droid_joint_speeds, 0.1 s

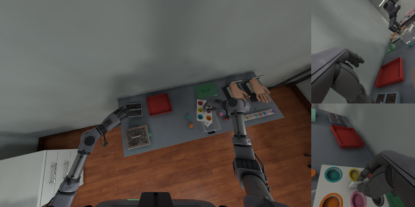R joints 9 31 86 64 -77 -52, 471 -375 129, -7 8 -99, 64 77 2, 0, tips 14 40 124, 21 54 125, 5 45 63, -12 43 56, -28 40 51. L joints -25 29 122 81 -37 -65, 384 206 190, 45 -38 -81, -50 65 -58, 96, tips 15 12 123, 26 -105 124, 5 -106 125, -16 -106 122, -40 -102 103. Torso joints 560. Base. Head 0 69. Camera 216 0 898, 36 0 -93, 0 -100 0

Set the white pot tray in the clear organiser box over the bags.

[-0.01, 0.20, -0.13, 0.35, -0.37, -0.74, 1.00, 0.000, 0.000, 0.000, 0.000, 0.000, 0.000, 0.000, 0.000, 0.000, 0.000, 0.000, 0.000, 0.000, 0.000, 0.000, -0.01, 0.00, 0.00, 0.00, 0.00, 0.00, 0.00, 0.000, 0.000, 0.000, 0.000, 0.000, 0.000, 0.000, 0.000, 0.000, 0.000, 0.000, 0.000, 0.000, 0.000, 0.000, 0.000, 0.000, 0.000, 0.00, 0.00, 0.00]
